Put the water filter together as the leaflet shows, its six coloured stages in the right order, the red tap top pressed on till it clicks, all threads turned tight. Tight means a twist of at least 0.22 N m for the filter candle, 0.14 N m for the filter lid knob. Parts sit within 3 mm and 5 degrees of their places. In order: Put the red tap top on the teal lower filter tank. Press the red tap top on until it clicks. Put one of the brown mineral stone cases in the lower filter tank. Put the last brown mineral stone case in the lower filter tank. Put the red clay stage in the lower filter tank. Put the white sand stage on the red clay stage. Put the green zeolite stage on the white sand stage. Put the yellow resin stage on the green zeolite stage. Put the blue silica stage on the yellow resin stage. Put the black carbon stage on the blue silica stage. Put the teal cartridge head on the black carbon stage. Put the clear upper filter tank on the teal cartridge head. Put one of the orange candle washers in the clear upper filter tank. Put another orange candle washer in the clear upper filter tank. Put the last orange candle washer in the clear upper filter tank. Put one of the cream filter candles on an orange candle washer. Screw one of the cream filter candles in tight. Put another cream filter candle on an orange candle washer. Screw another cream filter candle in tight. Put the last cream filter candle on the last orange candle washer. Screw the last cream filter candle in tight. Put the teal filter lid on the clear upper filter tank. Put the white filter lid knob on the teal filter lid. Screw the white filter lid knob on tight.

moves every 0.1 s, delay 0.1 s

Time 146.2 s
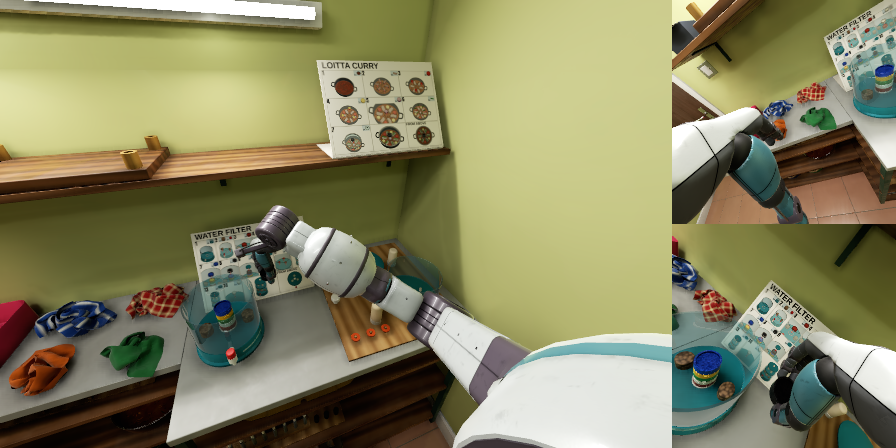C531 R439631393500600501441500581043t522526653i534588654m509589654e557621342 L356616281500600500555500417119t521513652i530370654m506370654e362596148 E467531

R445495471500487501500
R450496474500489501500
R457495478500491501500
R469497483500494500500
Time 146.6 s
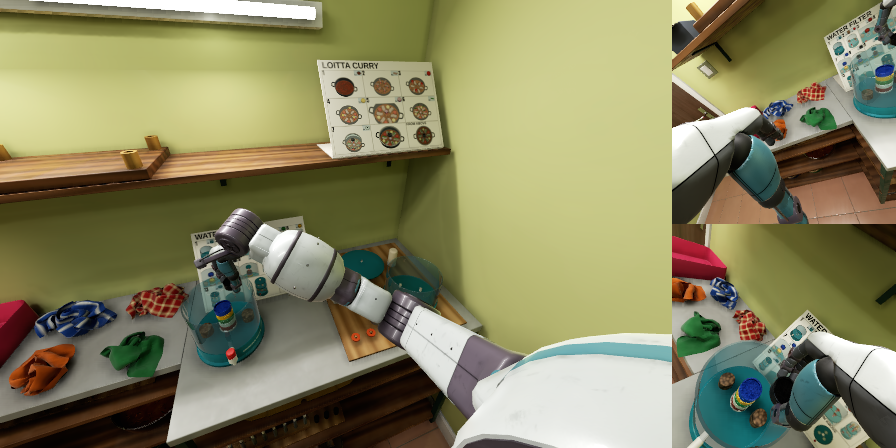C531 R418629381500600501428500569043t522526653i534588654m509589654e540620342 L356616281500600500555500417119t521513652i530370654m506370654e362596148 E467531

R479498488500496501500
R490499494500498501500
hold
R500499501
